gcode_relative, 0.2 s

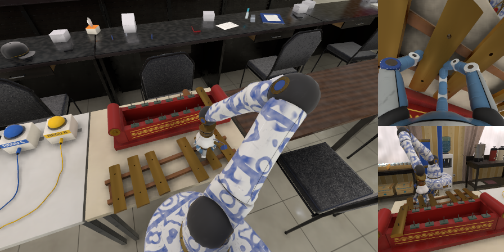R 338 -231 31, 0 1 -100, 19 98 1, 29, tips 0 -46 146, 6 10 141, -5 9 141. Base. Camera 4 104 755, 53 -39 -75, -59 -81 0

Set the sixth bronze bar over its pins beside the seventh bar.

G91 G1 X0.1 Y0.1 Z18.4 A0.0 B0.0 C0.0 S14.6
M100 (index) 1.2 -1.1 0.3
M100 (middle) -0.9 -1.0 0.3
